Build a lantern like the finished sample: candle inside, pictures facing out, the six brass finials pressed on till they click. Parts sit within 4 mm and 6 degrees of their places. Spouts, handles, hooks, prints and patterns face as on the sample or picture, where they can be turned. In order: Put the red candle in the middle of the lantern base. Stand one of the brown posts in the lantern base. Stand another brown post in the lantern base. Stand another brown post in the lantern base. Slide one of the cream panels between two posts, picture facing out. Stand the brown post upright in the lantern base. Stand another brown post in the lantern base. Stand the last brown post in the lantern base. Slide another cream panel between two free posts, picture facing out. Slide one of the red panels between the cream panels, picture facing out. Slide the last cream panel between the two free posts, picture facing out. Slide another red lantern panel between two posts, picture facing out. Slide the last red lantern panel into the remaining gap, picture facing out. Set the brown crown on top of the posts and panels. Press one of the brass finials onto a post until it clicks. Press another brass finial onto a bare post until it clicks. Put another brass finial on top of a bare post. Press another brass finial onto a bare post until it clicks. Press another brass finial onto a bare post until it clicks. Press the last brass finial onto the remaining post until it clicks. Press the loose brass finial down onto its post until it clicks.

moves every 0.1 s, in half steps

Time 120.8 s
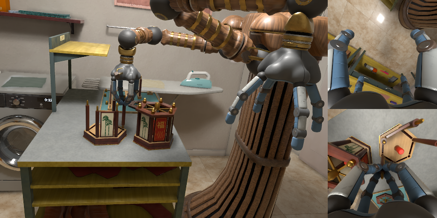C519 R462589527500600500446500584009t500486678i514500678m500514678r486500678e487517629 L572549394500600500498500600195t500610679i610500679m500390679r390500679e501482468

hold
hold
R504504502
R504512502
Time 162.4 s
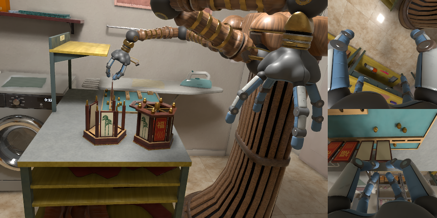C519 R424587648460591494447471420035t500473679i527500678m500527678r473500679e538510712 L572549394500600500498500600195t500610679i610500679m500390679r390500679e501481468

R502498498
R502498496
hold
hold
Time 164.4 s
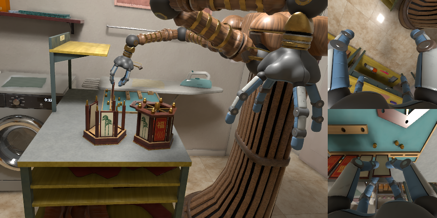C519 R433598649472596495446480419041t500473679i527500678m494533681r466506681e538513712 L572549394500600500498500600195t500610679i610500679m500390679r390500679e501481467

Rm508488496r513492496
Rt500501500i499500500m509489496r510491496
Rt500507500i494500500m507493497r506493497
Rt500511500i489500500m505495498r504495498
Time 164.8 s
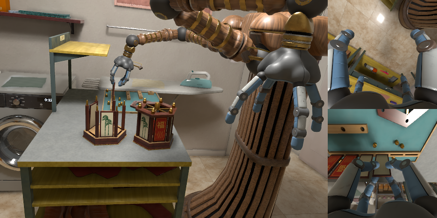C519 R434598649472596495446480419038t500475679i525500679m495532681r467505680e538513713 L572549394500600500498500600195t500610679i610500679m500390679r390500679e501481467

Rt500512500i489500500
Rt500499499i499500499m505492497r507495497
Rt500500497i497500495m505485494r514494494
Rt500504494i491500491m506477489r522494490
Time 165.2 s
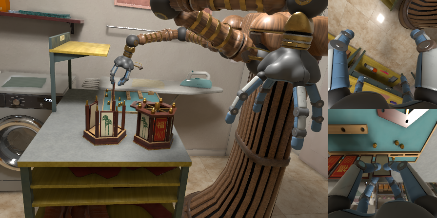C519 R434598649472596495446480419030t500482677i517500676m495532680r468505680e538513713 L572549394500600500498500600195t500610679i610500679m500390679r390500679e501481467

Rt500510493i485500490m505472486r527494487
Rt500508495i488500493
Rt500503499i495500498m502487494r512498494
Rt500497502i503501502m503498499r502498499
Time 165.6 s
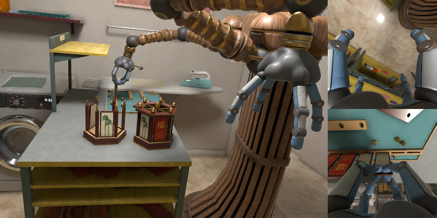C519 R435598649473596495445480419010t500487674i511499672m497517674r482502674e538513713 L572549394500600500498500600195t500610679i610500679m500390679r390500679e501481467

Rt500493504i508501505m503504503r496498503
Rt500499500i500501500m503496498r504498498
Rt500507496i490501494m502488493r512498493
Rm501486492
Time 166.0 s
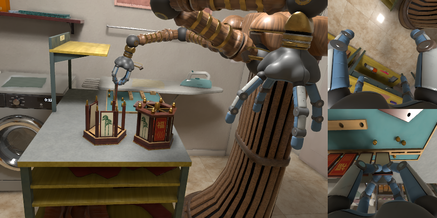C519 R435599649473596495445481419010t500487674i512499673m498517674r483502674e538513713 L572549394500600500498500600195t500610679i610500679m500390679r390500679e501481468

Rt500507497i489501494m501487493r512498494
hold
Rm503489494
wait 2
R502486500t500508495i485502491m503486491r514497491
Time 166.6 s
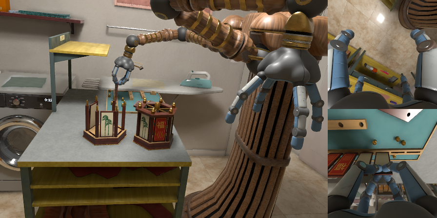C519 R435598649473596495445481419008t500487674i512498673m498515674r484502674e538513712 L572549394500600500498500600195t500610679i610500679m500390679r390500679e501481468

R502470498t500515490i476502482m503476483r524497483e496482496
R502454496t500514490i478503484m504478485r521497485e498472496
R505444494t500516489i475504481m504476483r523496484e500470496
R510434479502496502500t500516488i476502482m504478484r521496485
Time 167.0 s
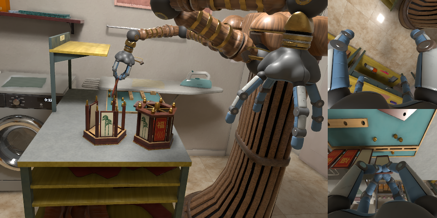C519 R435588648473596495446481418005t500488674i511498673m498513672r487503672e538507712 L573549394500600500498500600195t500610679i610500679m500390679r390500679e501481468

R514422463502492500500t500512492i482502487m504485490r515496491
R517416449502490500500t500511493i484502489m504487492r513495492e486454480
R518414442504490500500t500513491i480502486m504483489r516495490e484446476
R520410440504490500500t500516489i477502483m504480486r519495487e483448474
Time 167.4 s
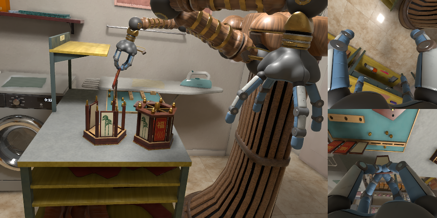C519 R438572638472596496451482415005t500488674i511497673m498513673r486502672e537496709 L572549394500600500498500600195t500610679i610500679m500390679r390500679e501482468

R520410442502488500500t500517487i475502481m504479485r521495485e483452472
R518414442502488500500e481454470
R518416438502488498500r521495486e477456466
R515424427504488498500e460480460
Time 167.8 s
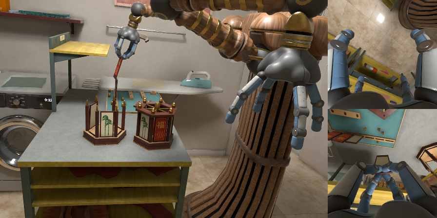C519 R443550623473596496460485410005t500488673i511497673m498513672r487502672e534485703 L572549394500600500498500600195t500610679i610500679m500390679r390500679e501481468

R508438416504488498500e442504454
R500458405503488494500e434500441
R494476399503488494500t500517488m504480486r520494486e429490426
R491490395505488494500e430492418
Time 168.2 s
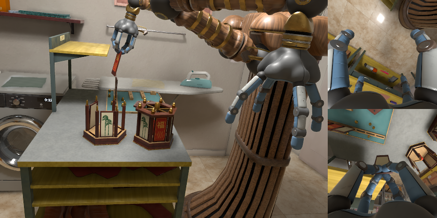C519 R442542601477597496468489406005t500488673i511497673m498513672r487502672e521483690 L572549394500600500498500600195t500610679i610500679m500390679r390500679e501481468

R491502395505488492500t500515490i478501484m505483489r517493489e430496413
R488506396503488492500t500510493i484501489m505490494r510493494e433504411
R486506396503488494500t500511493e437508409
R486508398503490494500e441510404
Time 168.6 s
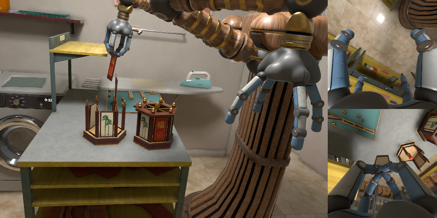C519 R439544577483599498477494403006t500487674i511497673m498513673r486502672e507483670 L572549394500600500498500600195t500610679i610500679m500390679r390500679e501481468

R486506398503490494500t500513491i482501487m505489493r512493493e448510400
R488506396503488494500t500512492i484501489m505491495r510493494e452516399
R488506396501488494500t500513491i482501487m505489494r511493493e456518395
R486508398501490494500t500512492i484501489m505491495r509493495e463518392
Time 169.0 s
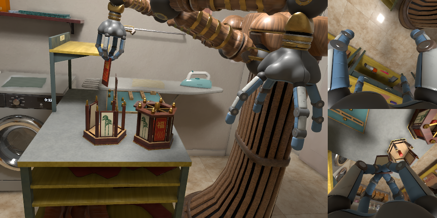C519 R436546553490599499485497401006t500487674i511497673m498513673r486502672e497485648 L572549394500600500498500600195t500610679i610500679m500390679r390500679e501481468

R486508398502490496500t500513491i482501487m505489494r511493494e469520388
R486506398502488496500t500516489i478501484m505486491r515493491e476522385
R486506398501488494500t500518487i475501481m505483489r518493488e482522380
R486506398501488494500t500520485i474501479m505481487r519493486e491524374
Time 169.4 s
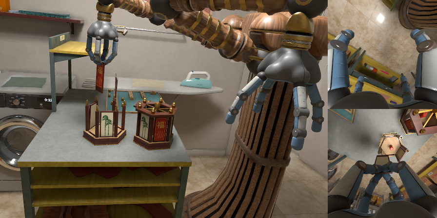C519 R433548529496600500494499400005t500487674i511497673m498512673r486502672e491489622 L572549394500600500498500600195t500610679i610500679m500390679r390500679e501481468

R488506400500488496500m505482488r519492487e497526369
R489506408500490496500e509520372
R490506425500492496500e516514381
R495508453
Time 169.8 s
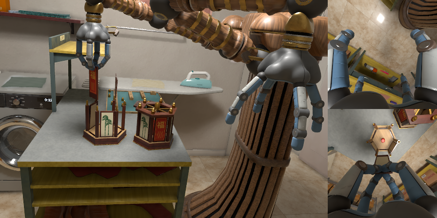C519 R430550510501600501501501400005t500488673i511497673m498512673r487502672e493493594 L572549394500600500498500600195t500610679i610500679m500390679r390500679e501481468

R500512480500498502500
R500508498t500518487i476501481m506486491r515492490
Rt500513491i483501488m506494497r508491496
hold
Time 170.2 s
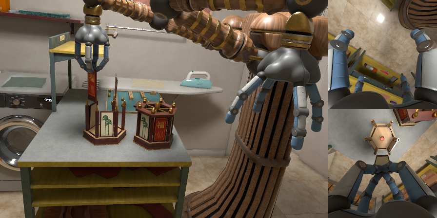C519 R430552508500600501501501400006t500487674i511497673m498513673r486502673e494494590 L572549394500600500498500600195t500610679i610500679m500390679r390500679e501481468

R504498500
Ri482501487
hold
R504498504
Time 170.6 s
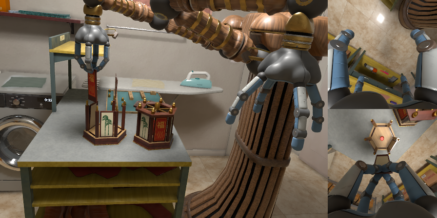C519 R430552508500600501501501400006t500487674i511497673m498513673r486502673e494494590 L572549394500600500498500600195t500610679i610500679m500390679r390500679e501481468

R503496506
R503496506
Rt500514490r508490495
hold
hold
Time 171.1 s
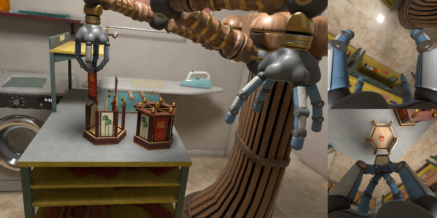C519 R430552508500600501501501400006t500487673i511497673m498513673r486502673e494494591 L572549394500600500498500600195t500610679i610500679m500390679r390500679e501481468

R506510505498502502500
R505524507496506504500t500515490m507494497
R505540509496508504500
R505556507
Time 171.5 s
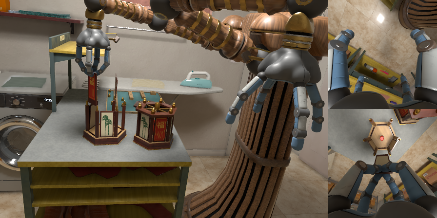C519 R430557509498600499498498400006t500487674i511497673m498513673r486502673e492496596 L572549394500600500498500600195t500610679i610500679m500390679r390500679e501481468

R504568504498502500500e491534505
R502572500e494534499
R504572502t500516488i480500485m507493496r509490495
R504570504t500516489i481500486m507494497r508490496
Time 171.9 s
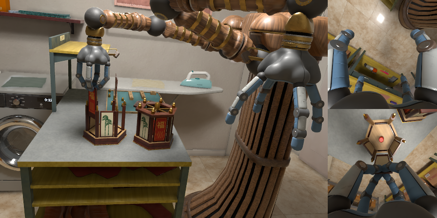C519 R430573509498600498497498400006t500487674i511497673m498513673r486502673e490504598 L572549394500600500498500600195t500610679i610500679m500390679r390500679e501481468

R502568504m507495497r507489496
R502562504i486503490m507494496r508489495e497534494
R504546502
R504528502500500502500t500517487i480504486m507490494r511488493
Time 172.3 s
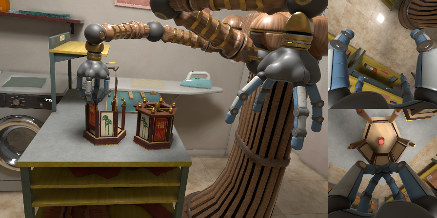C519 R430587509498600498497498400006t500488673i511497673m498513673r486502673e489510599 L572549394500600500498500600195t500610679i610500679m500390679r390500679e501481468

R504512502t500516488i481504487m507491495r510488494
Rt500515489i483504488m508494497r507488495
Ri483503488r507488496
hold
R502498502
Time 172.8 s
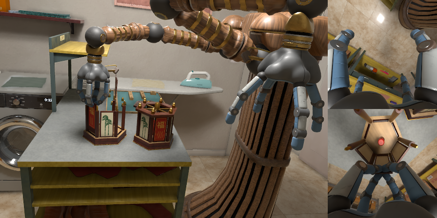C519 R430589509497600498497498400006t500488673i511498673m498514673r486502673e489511599 L572549394500600500498500600195t500610679i610500679m500390679r390500679e501481468

R502504502
R502510502500498500500
R502512502
R502512502
